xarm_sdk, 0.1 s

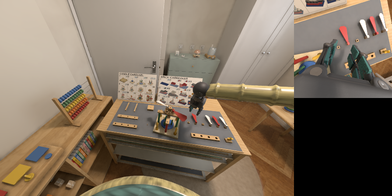R 742 -177 177, 29 -16 -94, -48 -88 0, 42. Base. Camera 133 23 700, 76 22 -61, 28 -96 0
arm.set_servo_cartesian([742.5, -176.6, 176.6, 179.9, -19.2, -28.5])
arm.set_gripper_position(320)
base.move(0.0, 0.0, 0.0)

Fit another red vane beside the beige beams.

arm.set_servo_cartesian([759.3, -202.5, 141.7, 180.3, -18.9, -8.7])
